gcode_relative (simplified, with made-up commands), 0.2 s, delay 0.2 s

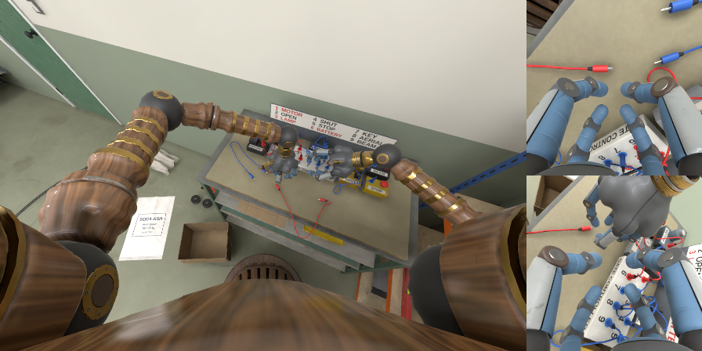R 557 -231 216, 33 62 -71, 88 -47 0, 54, tips 0 -38 178, 36 0 178, 0 36 178, -42 0 178. L 579 -94 97, 0 0 -100, 32 95 0, 34, tips 0 27 179, 26 0 179, 0 -27 179, -26 0 179. Base. Head 0 60. Camera 103 -4 919, 50 0 -87, 0 -100 0

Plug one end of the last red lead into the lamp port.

T1 G91 G1 X0.0 Y0.0 Z0.0 A0.0 B0.0 C0.0 S58.0
T2 G91 G1 X-6.2 Y10.6 Z-24.5 A0.0 B0.0 C0.2 S33.6
